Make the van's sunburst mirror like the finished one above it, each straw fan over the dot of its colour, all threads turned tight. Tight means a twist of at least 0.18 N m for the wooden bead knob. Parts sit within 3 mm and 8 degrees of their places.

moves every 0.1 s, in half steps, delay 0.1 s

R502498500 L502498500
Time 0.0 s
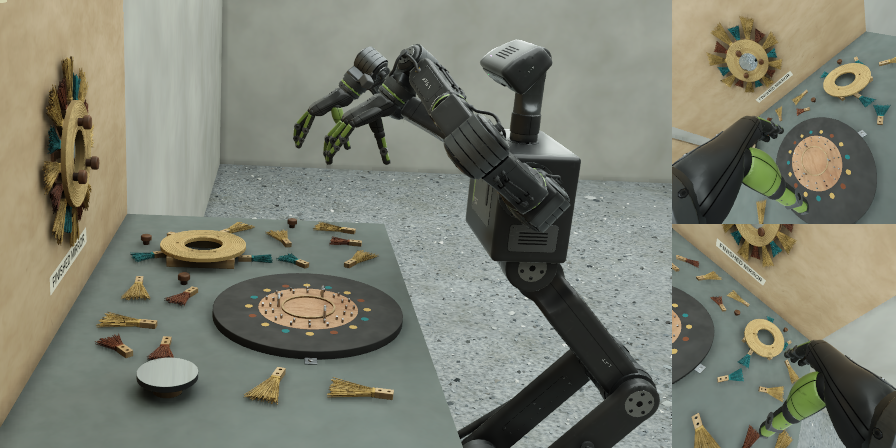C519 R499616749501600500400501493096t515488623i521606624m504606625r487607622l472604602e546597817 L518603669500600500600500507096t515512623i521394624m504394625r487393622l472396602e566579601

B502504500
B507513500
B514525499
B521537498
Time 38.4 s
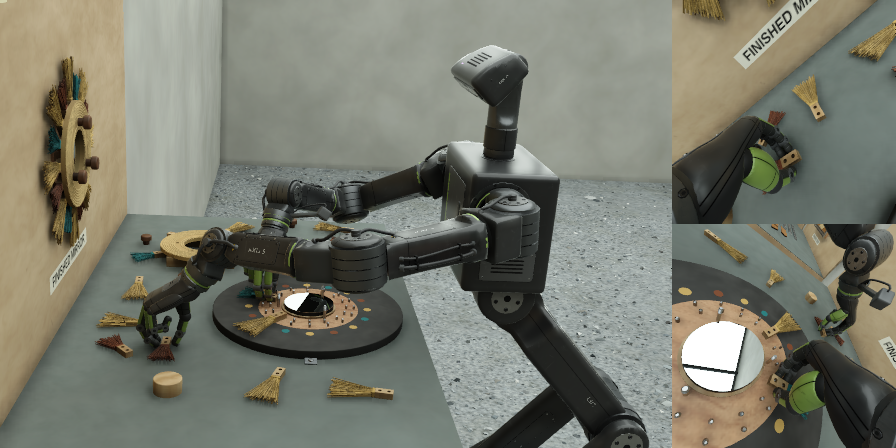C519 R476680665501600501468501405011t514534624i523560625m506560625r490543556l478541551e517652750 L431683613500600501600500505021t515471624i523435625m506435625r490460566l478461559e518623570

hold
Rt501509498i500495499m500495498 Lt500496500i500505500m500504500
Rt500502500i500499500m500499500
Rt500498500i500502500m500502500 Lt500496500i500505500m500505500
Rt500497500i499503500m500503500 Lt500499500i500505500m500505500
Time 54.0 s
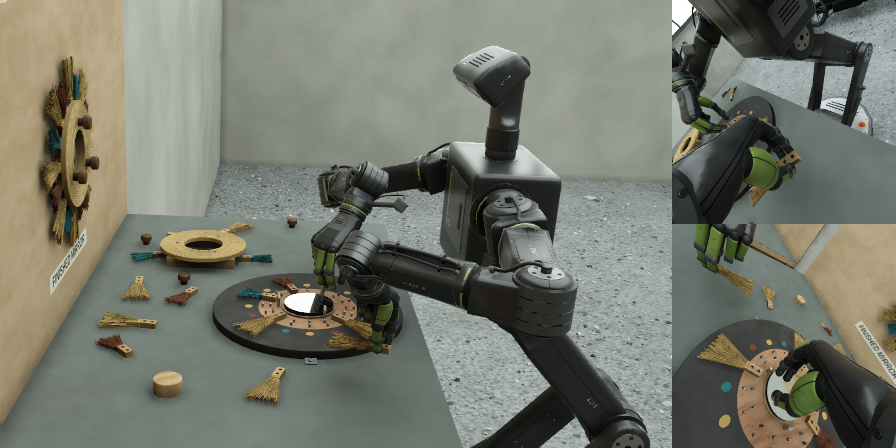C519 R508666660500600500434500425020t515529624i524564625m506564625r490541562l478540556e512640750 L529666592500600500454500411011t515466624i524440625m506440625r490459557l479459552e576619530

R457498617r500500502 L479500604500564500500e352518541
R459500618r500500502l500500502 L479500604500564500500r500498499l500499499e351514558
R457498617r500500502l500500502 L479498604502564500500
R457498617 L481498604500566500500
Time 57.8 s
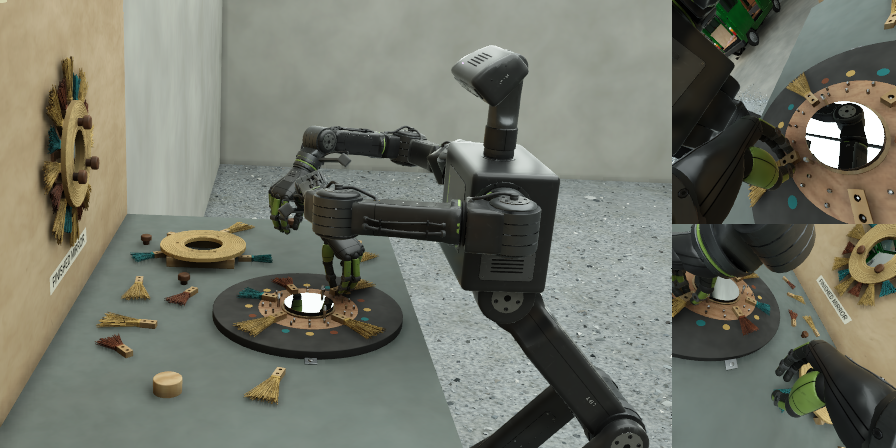C519 R483663728501600500434501425020t515529624i524564625m506564625r490540566l478539559e555624793 L512677675500600500425500566011t515466624i524440625m506440625r490458556l478458550e509620623

L502510498
L502508498
hold
hold
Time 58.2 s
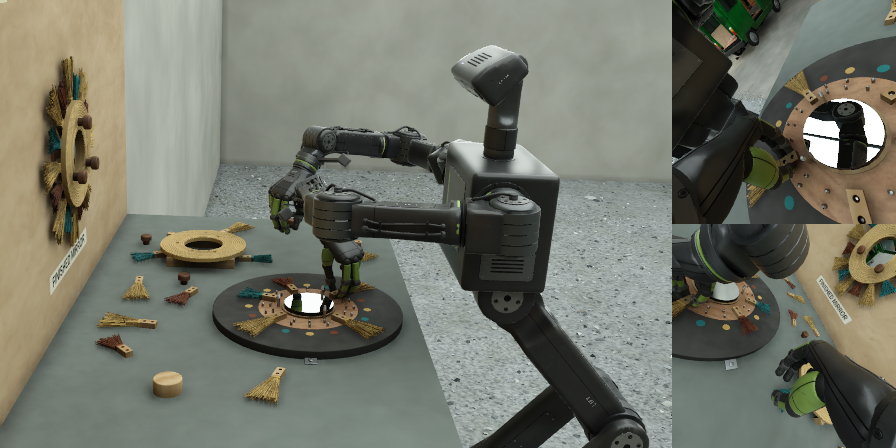C519 R483663728501600500434501425020t515529624i524564625m506564625r490540566l478539559e555624793 L512679675500600500425500566011t515466624i524440625m506440625r490457556l478458550e509621623

Lt501487496i499507498m500506498
Lt500496499i500502499m500502499
Lt500501500i500499500m500499500
Lt500503500i500497500m500497500
Lt500503500i500496500m500497500
hold
Lm500498500r500501502l500501501
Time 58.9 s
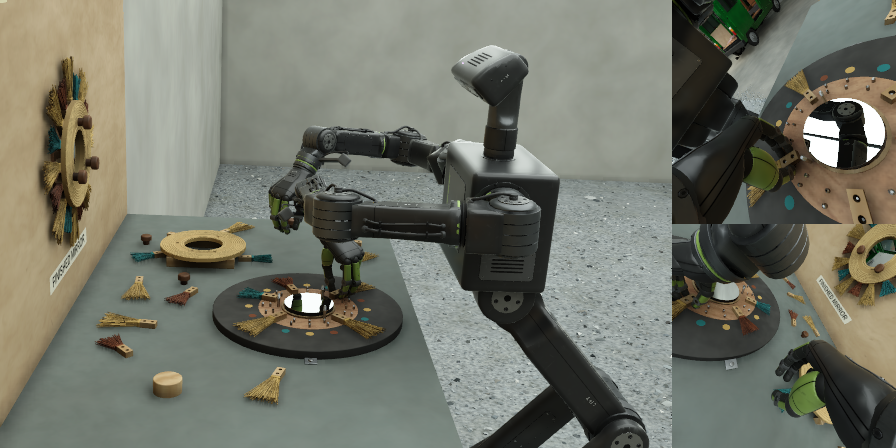C519 R483663728501600500434501425020t515529624i524564625m506564625r490540566l478539559e555624793 L512679675500600500425500566018t515470624i524436625m507437625r490457556l478458550e509621623

Lt500501500r500501504l500501503
R502498498500502500500 L502496498l501502506
R504498502500506500500 L502484498r500501506l500501504
R505500511500514500500 L502468496502498500500
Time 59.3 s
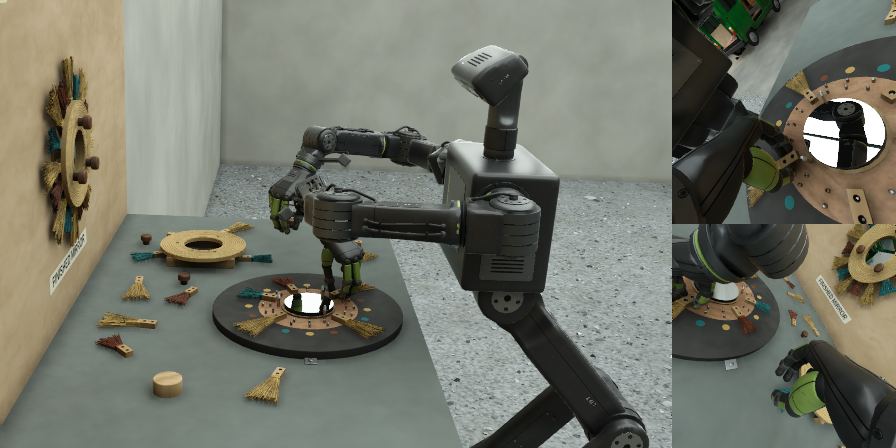C519 R483663729501600500432501427020t515529624i524564625m506564625r490540566l478539559e555624793 L513678675500600500425500566020t515470624i524435625m507435625r490459561l478460555e509620623

R507504525500528500500 L501446492500492500500r500501505l500500502
R511506538500542500500 L498432486500486500500r500500502e496464481
R516508548500556500500e555474515 L495448475500472500500r500500502e496470465
R517508557500564502500 L493474461500458500500l500500502e495484447
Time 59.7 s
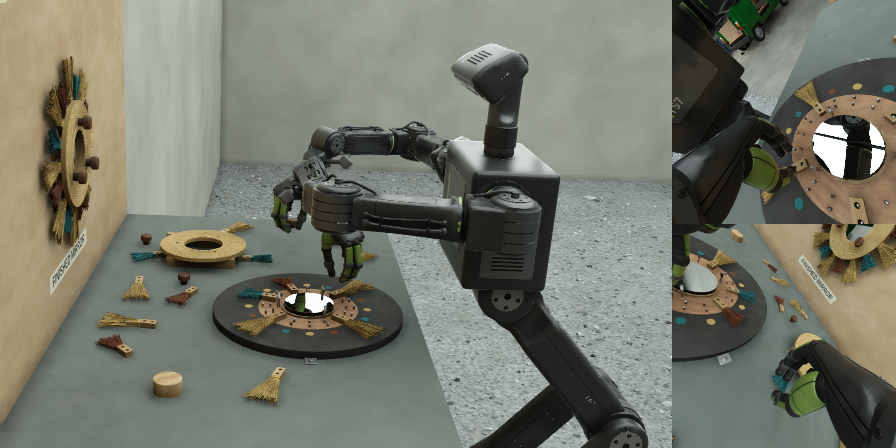C519 R485665738501600500411501455020t515529624i524564625m506564625r490540566l478539559e564619796 L511666672500600500415500553020t515470624i524435625m507435625r490460565l478460557e509614617

R521510557500568500500 L488492450500444500500e500480423
R521500557500570500500 L485494444500434500500e504476410
R525500554500570500500 L486498440500430500500l501500501e509490402
R526496552500570500500 L486498440500430500500e515498399
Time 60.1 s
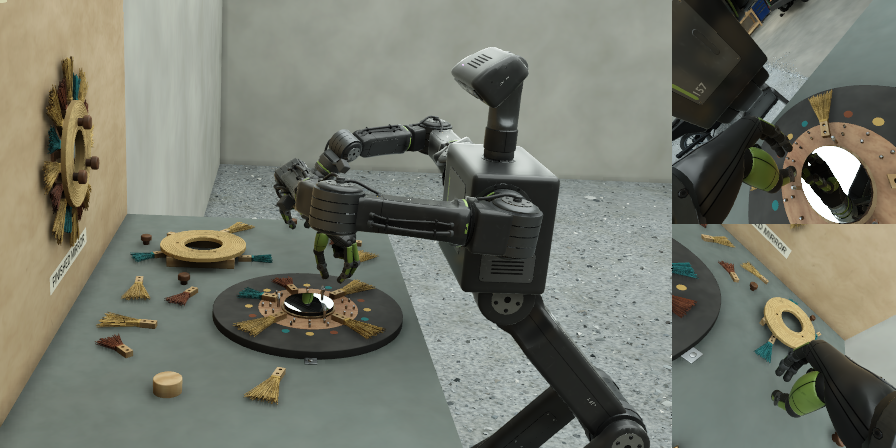C519 R489665750500600500400500499020t515529624i524564625m506564625r490540566l478539559e574615797 L508665661499600500401499514020t515470624i524435625m507435625r490460566l478460559e509610599

R532500547500570500500 L486502440500430500500l501501501e521514400
R535498545500570500500 L488498440500432500500
R539498541500570500500 L488498440500432500500
R544498538500570498500 L486498440500430500500
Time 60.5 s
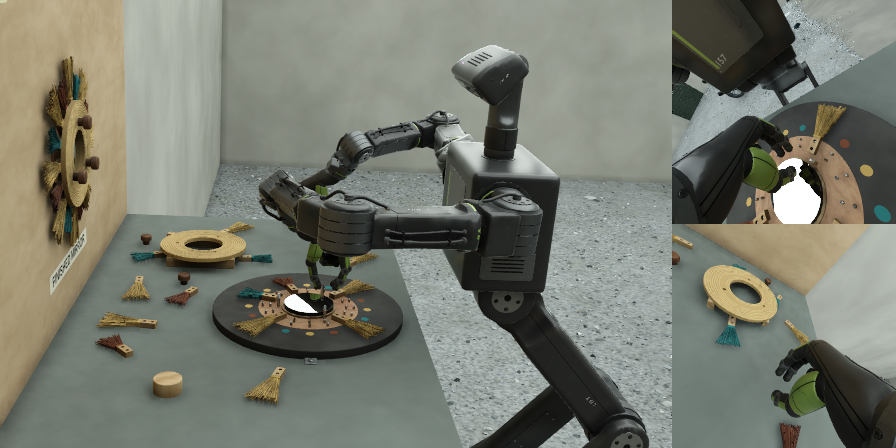C519 R496666760499600500413500549020t515529624i524564625m506564625r490540566l478539559e577612797 L505666648499600500407499463020t515470624i524435625m507435625r490460566l479461560e515613577

R548498534500570498500 L485498442502430500500e550496410
R550498531500570498500 L485498442502432500500e555496414
R553500527500568498500 L486498440500432500500e561496419
R555500523500568498500 L488500440500430500500e566496424
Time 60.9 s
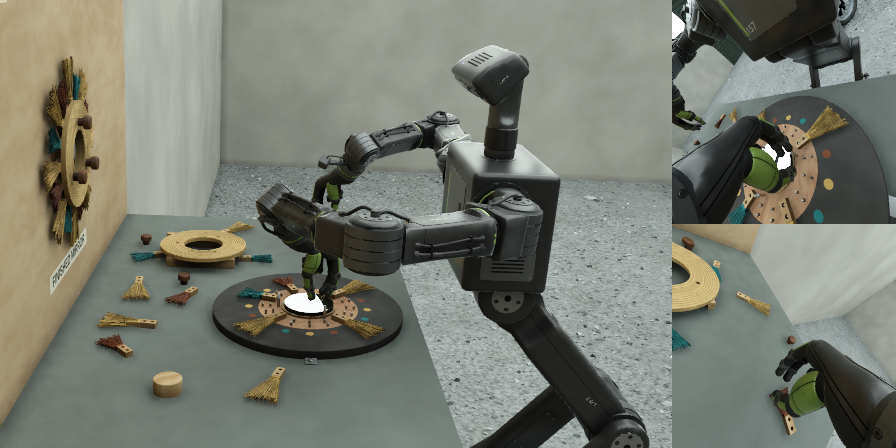C519 R507666767500600500448499585020t515529624i524564625m506564625r490540566l478539559e576613797 L501666636500600500438500421020t515470624i524435625m507435625r490460566l479461560e527612558

R560498522500570498500 L488498440500430500500e567496432
R562500520500568498500 L485498442500432500500e571494437
R555512515500560498500 L485498442500432500500e567494448
R547528512498550498500 L485500442500430500500e571496451
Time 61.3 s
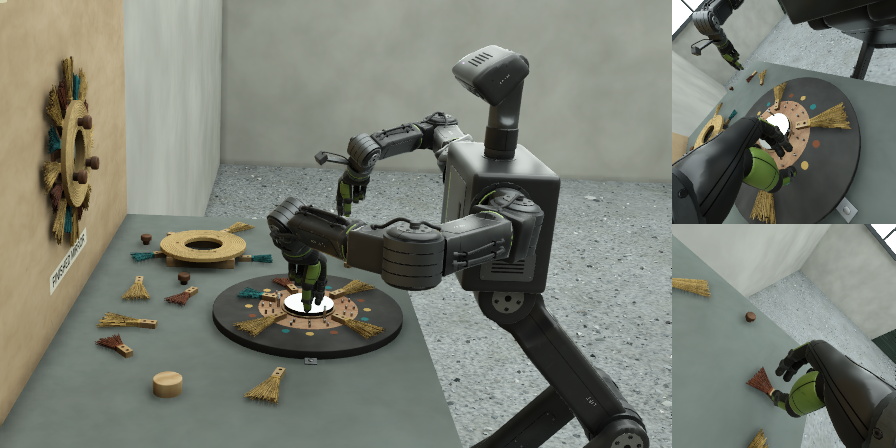C519 R519667771500600501494499600020t515529624i524564625m506564625r490540566l478539559e575614797 L497666623500600500486500401020t515470624i524435625m507435625r490460566l479461560e541611545

R533544508498536498500 L486498440500430500500e570498457
R520554505500522498500 L486498440500430500500e567492464
R508550501 L485500442500430500500
R504532501500502500500 L485498442500430500500
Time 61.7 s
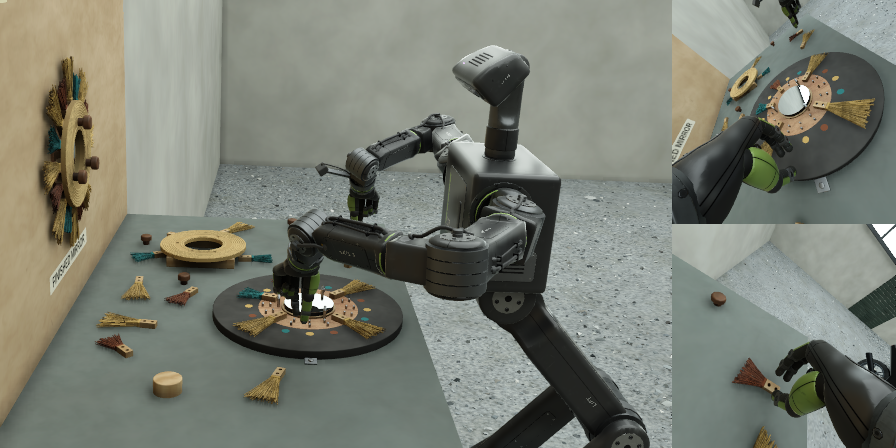C519 R524677773501600501513499599020t515529624i524564625m506564625r490540566l478539559e574615797 L494666610500600500538500407020t515470624i524435625m507435625r490460566l479461560e556610536

R502516498 L485498442500430500500
R500506498 L485500442500430500500
L483498441500430500500
R500500500 L483500443500432500500
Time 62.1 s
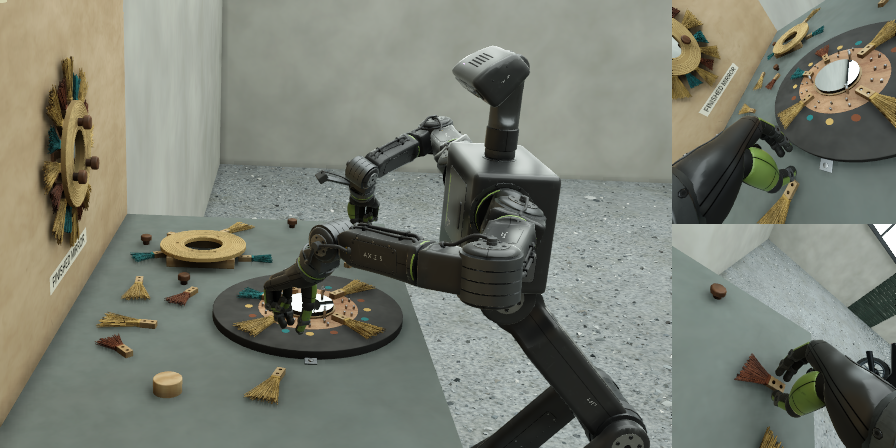C519 R524679773501600501513499599020t515529624i524564625m506564625r490540566l478539559e573616797 L490666598500600501579501438020t515470624i524435625m507435625r490460566l479461560e566611532

L486510450500440500500
L489524458500450500500
L492542471498464500500
L496554483500478500500
